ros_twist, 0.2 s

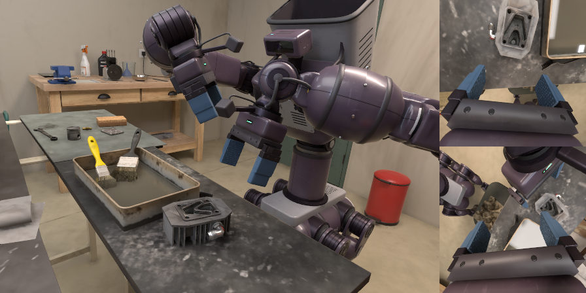R 725 158 209, -33 37 -87, 76 65 -1, 94. L 724 262 115, 34 -7 -94, -21 -98 0, 94. Camera 1103 620 326, -63 -71 -31, -76 64 7

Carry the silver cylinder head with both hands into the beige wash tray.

right_twist: {linear: {x: 0.101, y: 0.109, z: -0.082}, angular: {x: 0.24, y: 0.14, z: -0.45}}
right_gripper: {position: 0.094}
left_twist: {linear: {x: 0.105, y: -0.011, z: -0.115}, angular: {x: -0.05, y: -0.18, z: -0.10}}
left_gripper: {position: 0.094}
